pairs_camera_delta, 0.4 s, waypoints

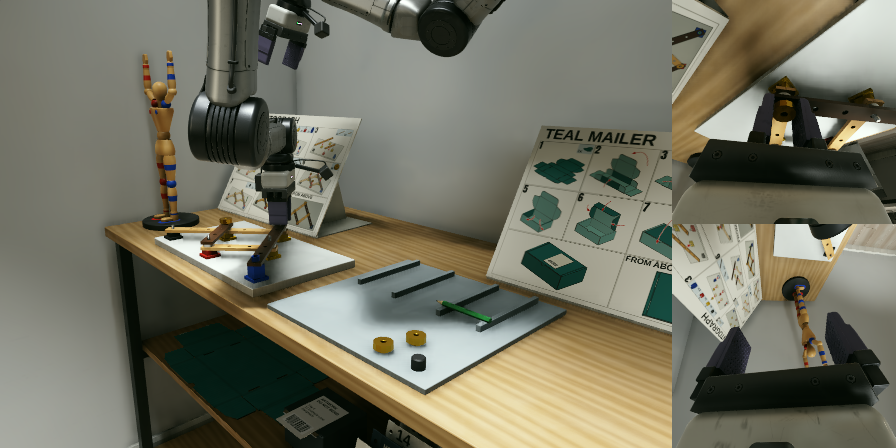R -128 -359 1139, -34 86 37, -50 16 -85, 94. L -120 -15 1121, 1 97 25, -11 25 -96, 26. Camera 336, -1 -97 -25

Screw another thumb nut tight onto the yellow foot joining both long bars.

L: position x=+0 y=+0 z=+0 rotation rx=+0.2 ry=+28.9 rz=+7.7 grip=-26
